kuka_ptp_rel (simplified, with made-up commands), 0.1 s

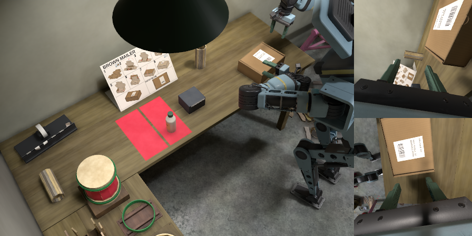R joints 117 31 -66 95 89 -102 -26, 549 -127 180, -1 16 -99, 100 -1 -1, 61. L joints 118 30 -116 144 -15 -112 16, 472 104 155, 99 -7 -15, -15 1 -99, 60. Torso joints 258. Base. Camera -76 1363 1531, 40 -44 -81, -76 -65 -3

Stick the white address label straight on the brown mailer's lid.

R: PTP_REL {A1 -2.29, A2 -0.66, A3 0.48, A4 1.89, A5 -0.99, A6 3.14, A7 2.89}
R: GRIP(28.2)
